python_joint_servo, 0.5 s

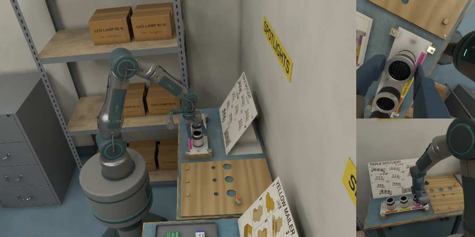R joints -19 15 125 1 40 -76, 420 137 92, -1 1 -100, -100 -7 1, 67. Torso joints 101. Base. Camera 389 -1159 1183, -2 80 -60, 99 -5 -10
arm.servo_j([-0.332, 0.254, 2.187, 0.014, 0.702, -1.321])
arm.gripper.move(0.067)
torso.move(0.101)
base.move(0.000, 0.000, 0.000)

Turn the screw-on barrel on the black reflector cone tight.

arm.servo_j([-0.259, 0.280, 2.147, 0.008, 0.726, -2.489])
